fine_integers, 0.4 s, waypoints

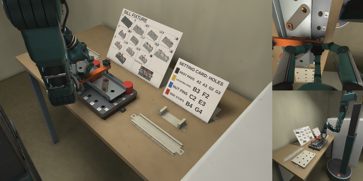R 245 306 144, 0 0 -100, -98 21 0, 33, tips 0 -25 152, 21 12 151, -22 13 151. Base. Camera -11 -527 776, 42 63 -66, 84 -55 1
24459,30612,14375,19750,-24413,-3,3296,0,-2521,15173,2055,1186,15104,-2200,1270,15138,0,0,0

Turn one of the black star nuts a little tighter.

27958,31279,17601,19723,-24440,-2,4494,0,-3130,15275,2655,1486,15204,-2699,1570,15238,-13,0,3
